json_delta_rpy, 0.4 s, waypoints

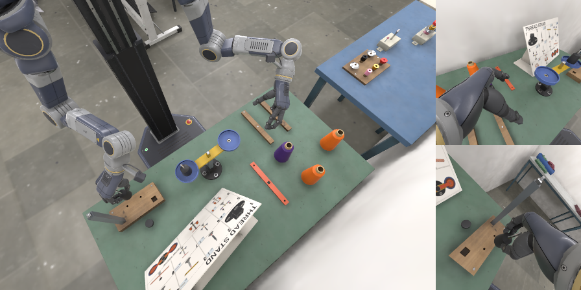R 371 -300 143, 1 0 -100, 21 -98 0, 23, tips 15 29 124, 24 67 125, 6 66 125, -10 43 56, -22 42 51. L 454 274 203, -16 -59 -79, -96 27 0, 96, tips 15 11 124, 24 -103 125, 6 -104 125, -10 -40 66, -22 -39 60. Base. Camera 699 -112 900, -33 23 -92, 61 79 -1

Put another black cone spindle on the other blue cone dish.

{"right": {"position": {"x": -12.9, "y": 44.2, "z": 48.6}, "rotation": {"roll": 0.1, "pitch": -0.4, "yaw": 25.5}, "grip": 0.08, "thumb": {"thumb_x": 3.1, "thumb_y": 28.1, "thumb_z": -11.0}, "index": {"index_x": -2.2, "index_y": -14.8, "index_z": -4.9}, "middle": {"middle_x": -0.9, "middle_y": -14.9, "middle_z": -6.0}, "ring": {"ring_x": -0.1, "ring_y": 0.2, "ring_z": -0.1}, "little": {"little_x": 0.5, "little_y": -0.4, "little_z": 0.6}}, "left": {"position": {"x": 0.1, "y": -0.2, "z": 0.0}, "thumb": {"thumb_x": 0.0, "thumb_y": -0.6, "thumb_z": 0.4}, "index": {"index_x": 0.1, "index_y": -2.0, "index_z": -0.1}, "middle": {"middle_x": 0.0, "middle_y": -0.2, "middle_z": 0.0}, "ring": {"ring_x": 0.0, "ring_y": 0.0, "ring_z": 0.1}, "little": {"little_x": 0.2, "little_y": 0.0, "little_z": 0.1}}, "base": {"forward": -0.2, "left": -0.2, "turn_left": 0.0}}
